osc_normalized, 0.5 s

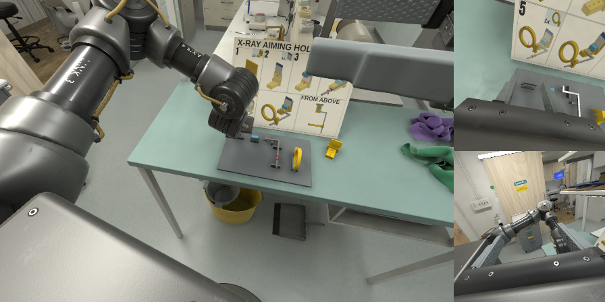R 318 24 491, 5 100 -7, 100 -5 0, 110. L 595 211 82, 68 14 -72, 21 -98 0, 49. Camera 120 32 550, 59 27 -76, 42 -91 0

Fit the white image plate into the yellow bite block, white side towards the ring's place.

[0.000, 0.000, 0.000, 0.000, 0.000, 0.000, -1.00, 0.028, -0.014, -0.153, 0.000, 0.000, 0.000, 0.10]
